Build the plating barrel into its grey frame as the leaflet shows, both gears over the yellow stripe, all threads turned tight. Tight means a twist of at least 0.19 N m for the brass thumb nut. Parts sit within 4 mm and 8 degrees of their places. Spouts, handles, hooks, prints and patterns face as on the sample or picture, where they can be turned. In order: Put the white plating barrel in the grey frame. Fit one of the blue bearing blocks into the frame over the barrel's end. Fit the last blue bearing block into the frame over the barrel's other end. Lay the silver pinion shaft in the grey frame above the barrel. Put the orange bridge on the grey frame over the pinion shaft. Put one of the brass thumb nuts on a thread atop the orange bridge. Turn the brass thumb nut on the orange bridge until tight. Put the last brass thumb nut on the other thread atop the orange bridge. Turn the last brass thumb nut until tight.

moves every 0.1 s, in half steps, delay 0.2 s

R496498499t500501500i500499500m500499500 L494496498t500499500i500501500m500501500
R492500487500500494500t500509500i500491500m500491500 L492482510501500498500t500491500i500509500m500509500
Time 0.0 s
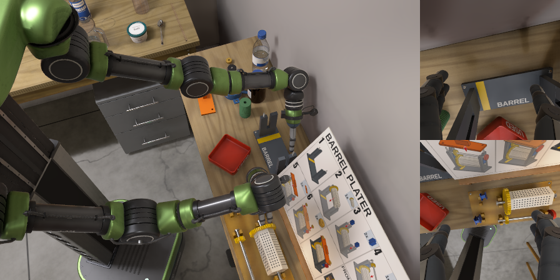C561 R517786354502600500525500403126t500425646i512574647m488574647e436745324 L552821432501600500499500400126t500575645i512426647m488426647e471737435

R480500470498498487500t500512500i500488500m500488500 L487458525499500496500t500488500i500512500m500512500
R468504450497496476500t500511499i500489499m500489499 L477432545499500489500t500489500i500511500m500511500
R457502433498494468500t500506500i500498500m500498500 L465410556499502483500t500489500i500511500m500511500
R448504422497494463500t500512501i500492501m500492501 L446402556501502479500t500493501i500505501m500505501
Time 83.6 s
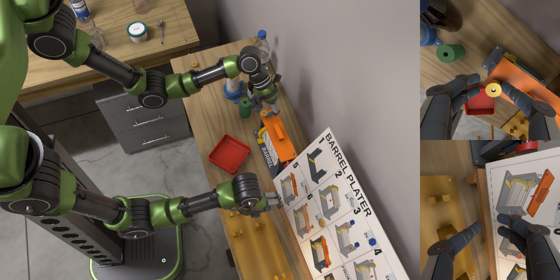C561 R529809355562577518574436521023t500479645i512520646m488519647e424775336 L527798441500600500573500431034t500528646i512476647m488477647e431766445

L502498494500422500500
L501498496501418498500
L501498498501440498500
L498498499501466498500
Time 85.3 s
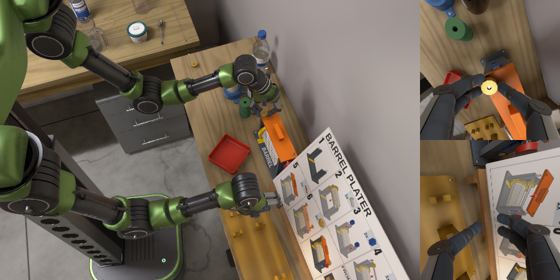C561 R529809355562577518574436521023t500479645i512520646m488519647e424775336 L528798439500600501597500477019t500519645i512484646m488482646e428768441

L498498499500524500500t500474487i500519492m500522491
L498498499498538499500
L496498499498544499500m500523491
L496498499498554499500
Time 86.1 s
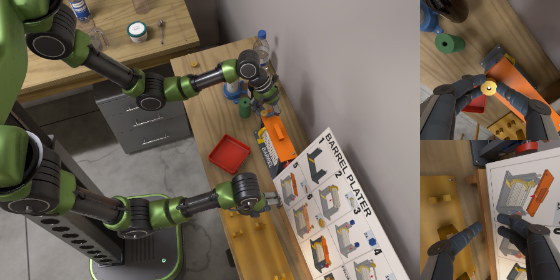C561 R529809355562577518574436521023t500479645i512520646m488519647e424775336 L528799439500600500580500441015t500517644i512486645m488483646e430766443

L496498499498594499500
L496498499497578500500
L496498499497550500500
hold
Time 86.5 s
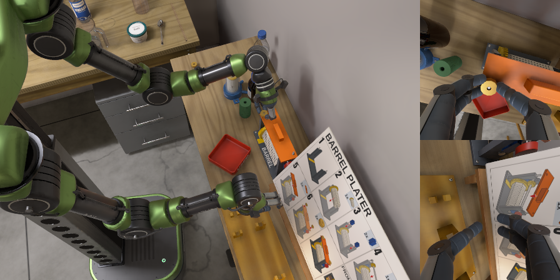C561 R529809355562577518574436521023t500479645i512520646m488519647e424775336 L528799439500600501539501408016t500517644i512486645m488483646e436762446

hold
hold
hold
L494498501500518500500
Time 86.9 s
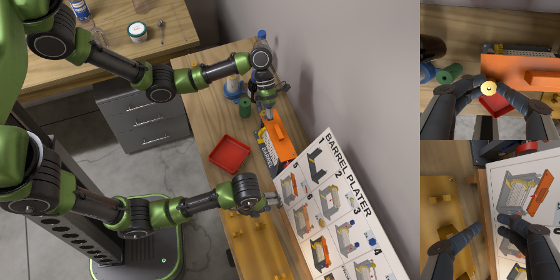C561 R529809355562577518574436521023t500479645i512520646m488519647e424775336 L528799439500600500525500403016t500517644i512486645m488483646e439760447

L494498501500536500500
L494498501500550500500
L494498501500552500500
L494498501500538500500
hold
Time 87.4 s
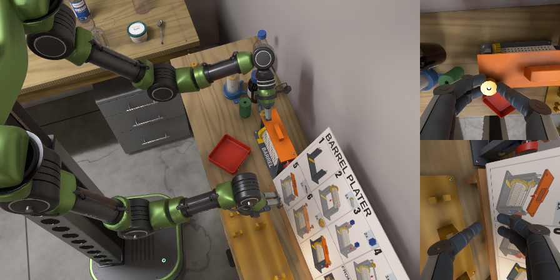C561 R529809355562577518574436521023t500479645i512520646m488519647e424775336 L528799439500600500510500401016t500517644i512485645m488483646e441758447

hold
hold
hold
L497498500500500500500
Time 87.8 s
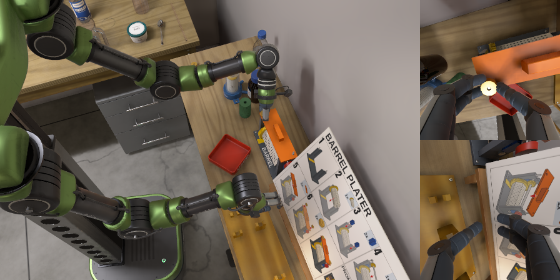C561 R529809355562577518574436521023t500479645i512520646m488519647e424775336 L528799438500600500495500400016t500517644i512485646m488483646e443756447

hold
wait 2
L497498500500500500500
hold
hold
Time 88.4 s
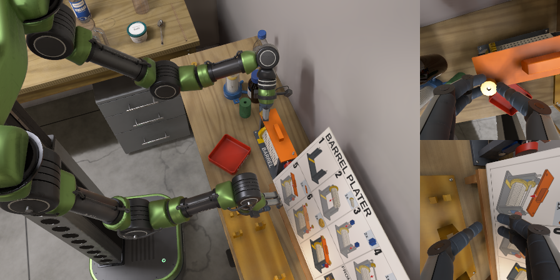C561 R529809355562577518574436521023t500479645i512520646m488519647e424775336 L528799438500600500495500400016t500517644i512485645m488483646e443756447

hold
Lt500482492i500514494m500516494
Lt500495498i500504499m500505499
Lt500501500i500499500m500499500
Lt500502500i500498500m500498500
Lt500502500i500497500m500497500
Lt500504500i500495500m500495500
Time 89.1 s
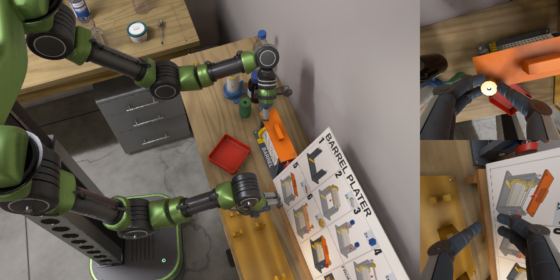C561 R529809355562577518574436521023t500479645i512520646m488519647e424775336 L528798439500600500496500400018t500519644i512484646m488482646e443756447

Lt500515501i500485501m500486500
Lt500516501i500484501m500486500
Lt500511501
Lt500504500
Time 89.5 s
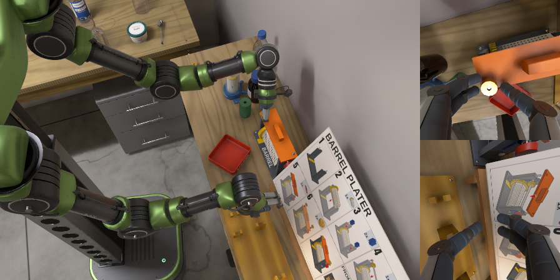C561 R529809355562577518574436521023t500479645i512520646m488519647e424775336 L528799438500600500495500400038t500529645i512474646m488473647e444756447

hold
hold
L497492500500502500500
L499468504500504497500
L504444511502506491500
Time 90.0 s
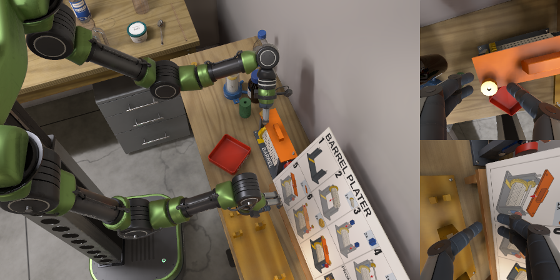C561 R529809355562577518574436521023t500479645i512520646m488519647e424775336 L528799438500600500495500400053t500536645i512466647m488466647e444756447

L515438526507510479500
L528444539512514466500
L536452551514516457500
L538454555517518454500
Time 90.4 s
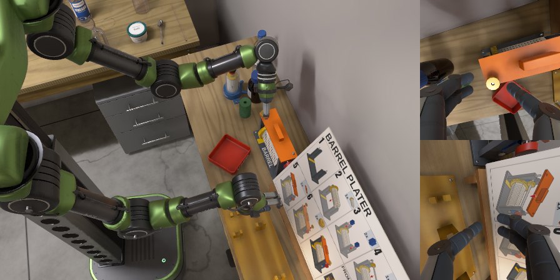C561 R529809355562577518574436521023t500479645i512520646m488519647e424775336 L530791441507600502491503400053t500536645i512466647m488466647e444755448

L534454559520518454500
L531452562524520455500
L525450567527520458500
L519450571529520459500
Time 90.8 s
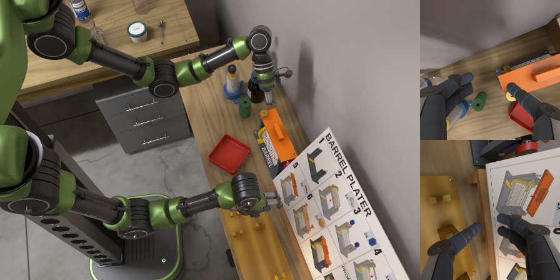C561 R529809355562577518574436521023t500479645i512520646m488519647e424775336 L537783450533594510483516403053t500536645i512466647m488466647e442757450

L513452576532520461500
L507454579535520464500
L499458582538520469500
L493462587540522473500
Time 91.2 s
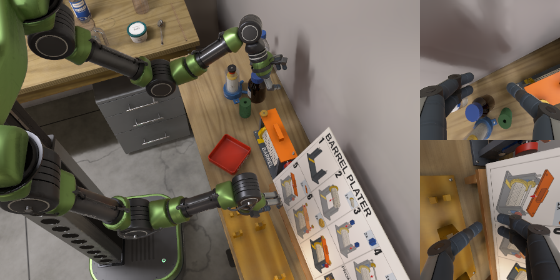C561 R529809355562577518574436521023t500479645i512520646m488519647e424775336 L541775463555581519478536409053t500536645i512466647m488466647e438760452

L484468591542522478500
L478474593545522483500
L468480595547522487500
L461488597549522494500
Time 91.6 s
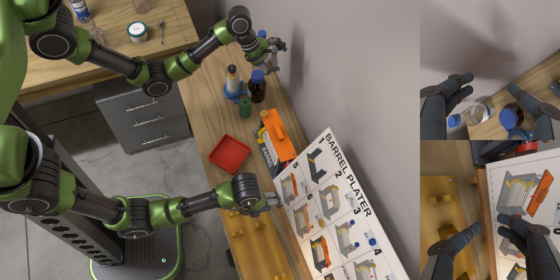C561 R529809355562577518574436521023t500479645i512520646m488519647e424775336 L541769478570566528475559423053t500536645i512466647m488466647e434763455

L452498598548522501500
L446508600549522507500
L436518600547522513500
L430526598544522519500
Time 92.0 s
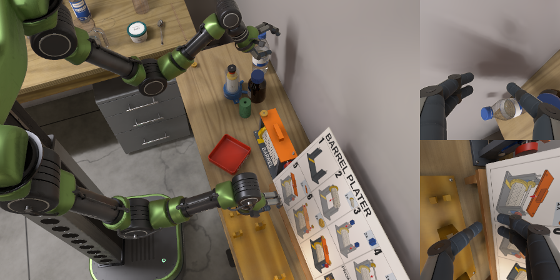C561 R529809355562577518574436521023t500479645i512520646m488519647e424775336 L535767494576555535468578446053t500536645i512466647m488466647e428766458

L425534591542522524500
L421540586538522529500
L421548577534522534500
L420552571530524535500
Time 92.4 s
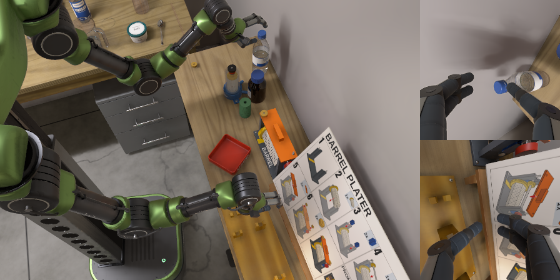C561 R529809356562577518574436521023t500479645i512520646m488519647e424775336 L524772511575553538454585473053t500536645i512466647m488466647e422768461

L421558561528526539500
L420562556524528540500
L419564547518528541500
L420566540514528543500
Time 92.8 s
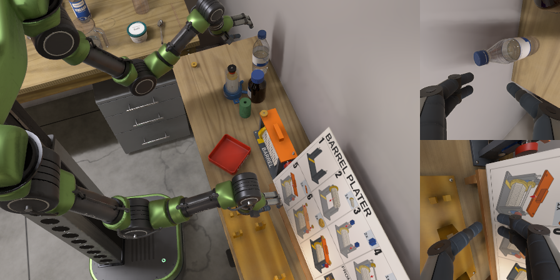C561 R529809356562577518574436521023t500479645i512520646m488519647e424775336 L510781523569561538435576495053t500536645i512466647m488466647e417771463

L422568534511528543500
L425568528507530545500
L424572523504530545500
L423572517500530544500
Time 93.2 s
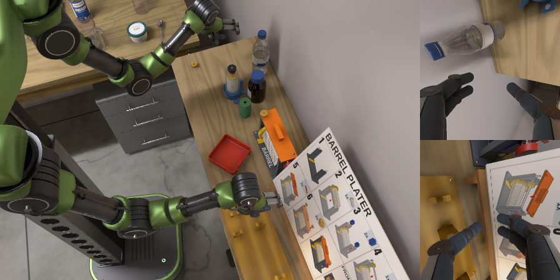C561 R529809356562577518574436521023t500479645i512520646m488519647e424775336 L497793530559574533420558513053t500536645i512466647m488466647e413772464

L424572513498530543500
L426568508496530543500
L425568506493532543500
L426566501491532542500
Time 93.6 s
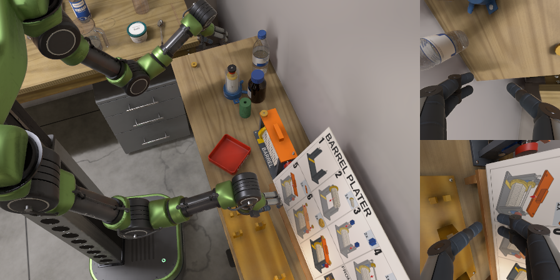C561 R529809356562577518574436521023t500479645i512520646m488519647e424775336 L485805533543587523411536529053t500536645i512466647m488466647e410773464

L426564498488532542500
L426562496488530542500
L425556493487528541500
L430550491485526537500
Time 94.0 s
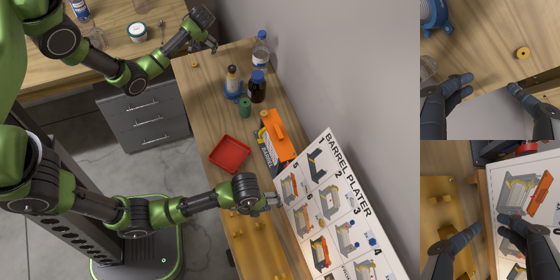C561 R529809356562577518574436521023t500479645i512520646m488519647e424775336 L472817533524596512412516544053t500536645i512466647m488466647e408774465

L440538491487522531500
L453528495489518522500
L471514497494510513500
hold
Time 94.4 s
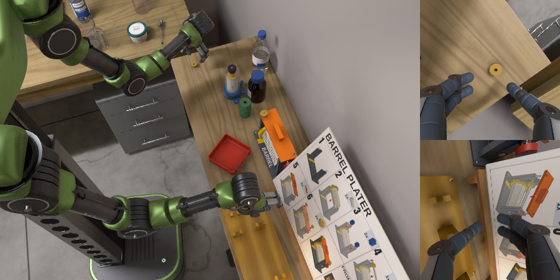C561 R529809356562577518574436521023t500479645i512520646m488519647e424775336 L461825532504600502417503556053t500536645i512466647m488466647e407774465

hold
L497498497
hold
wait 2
L500510497t500495500i500505500m500505500
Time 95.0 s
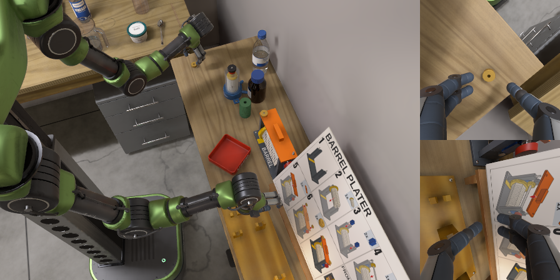C561 R529809356562577518574436521023t500479645i512520646m488519647e424775336 L458827532500600500419500558053t500536645i512466647m488466647e407774465

L498524496
L498534496t500495500i500505500m500505500
L498538496t500496500i500505500m500505500
L498534496t500496500i500506500m500505500
L497530497t500496500i500506500m500505500
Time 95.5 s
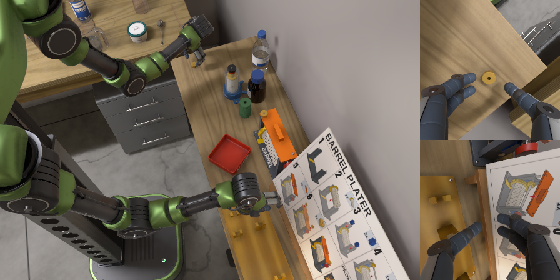C561 R529809356562577518574436521023t500479645i512520646m488519647e424775336 L458830532500600500419500558044t500531645i512470647m488470647e407774465

L497520497t500496500i500506500m500505500
Lt500496500i500506500m500505500
Lt500496500i500506500m500505500
L498498499t500496500i500506500m500505500
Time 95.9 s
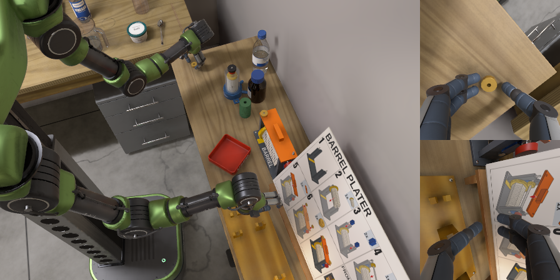C561 R529809356562577518574436521023t500479645i512520646m488519647e424775336 L458836531500600500419500558033t500527645i512477647m488476647e407774465

Lt500496500i500506500m500505500
Lt500496500i500506500m500505500
Lt500496500i500506499m500505500
Lt500499500i500502499m500501500
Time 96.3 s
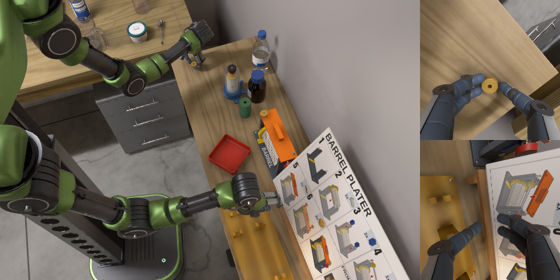C561 R529809356562577518574436521023t500479645i512520646m488519647e424775336 L458836531500600500419500558022t500522645i512484647m488481647e407774465

Lt500497499i500503499m500502499
Lt500493498i500506498m500504498
Lt500491496i500507497m500506497
Lt500491497i500507497m500506498
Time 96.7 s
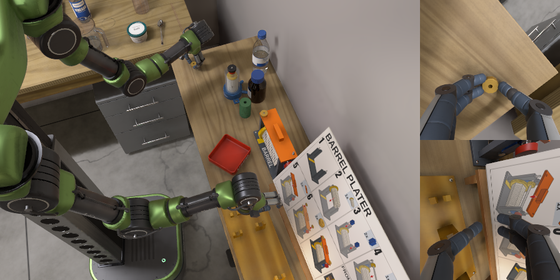C561 R529809356562577518574436521023t500479645i512520646m488519647e424775336 L458836532500600500419500558020t500521646i512485647m488483647e407774465

Li500508497m500507498
hold
L499484494502502501500
L502460488502504501500
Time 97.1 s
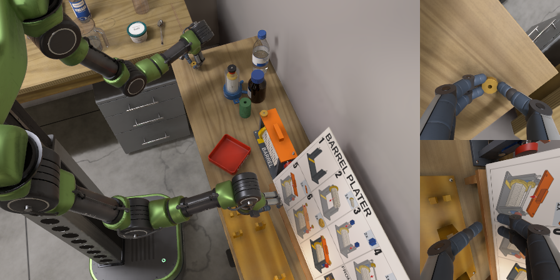C561 R529809356562577518574436521023t500479645i512520646m488519647e424775336 L458836532500600500419500558018t500520645i512486647m488483646e407774465

L514448465501512498500
L529450431502524494500
L543462398504534493500
L550468380504540493500
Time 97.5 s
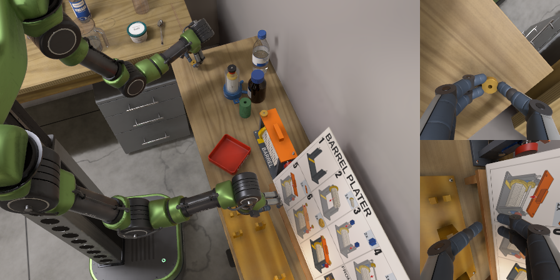C561 R529809356562577518574436521023t500479645i512520646m488519647e424775336 L459832530500600500420500560018t500520645i512486647m488484646e406775463

L552470374504540493500
L554468376504540493500
L554466378504540493500
L555464380502538494500
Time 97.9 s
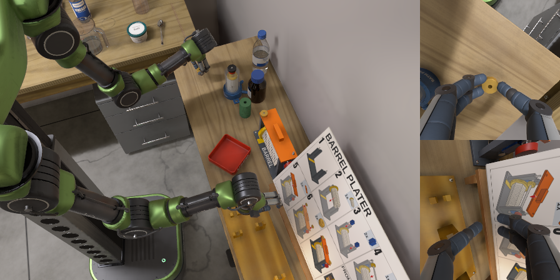C561 R529809355562577518574436521023t500479645i512520646m488519647e424775336 L467826512504600502434501576018t500520645i512486647m488484646e402778454

L555462380502538494500
L555458380502536494500
L554458381502536494500
L554456381504536495500
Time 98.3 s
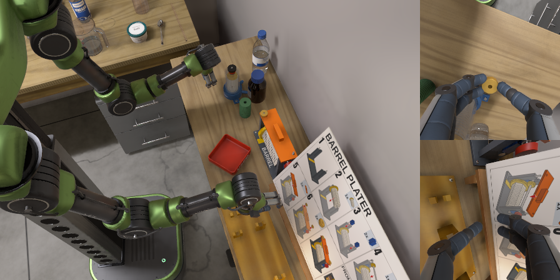C561 R529809356562577518574436521023t500479645i512520646m488519647e424775336 L476820492508600503453501588018t500520645i512486647m488484646e399779447

L554454384503536497500
L556452385503534497500
L558448387501534496500
L558448387501532496500
